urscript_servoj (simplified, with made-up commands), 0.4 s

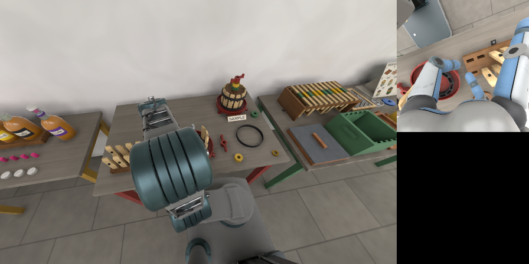R joints -85 73 -4 126 -11 59 -3, 330 259 191, -5 9 -99, 91 41 -1, 23, tips 0 -21 157, 124 0 138, 0 21 157, -124 0 138. Torso joints 579. Base. Head -12 54. Camera 11 148 761, 58 -12 -81, -21 -98 0
servoj([-1.4780, 1.2805, -0.0687, 2.2075, -0.2001, 1.0284, -0.0534])
rq_move(219)
set_thumb([0.000, -0.021, 0.157])
set_index([0.124, 0.000, 0.138])
set_middle([0.000, 0.021, 0.157])
set_ring([-0.124, 0.000, 0.138])
set_torso([0.579])
set_base([0.000, 0.000, 0.0000])
set_head([-0.2087, 0.9418])

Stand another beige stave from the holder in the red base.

servoj([-1.3919, 1.0718, 0.2216, 1.8896, -0.2201, 0.9857, 0.4489])
set_ring([-0.123, 0.000, 0.139])
set_base([0.000, 0.000, 0.0006])
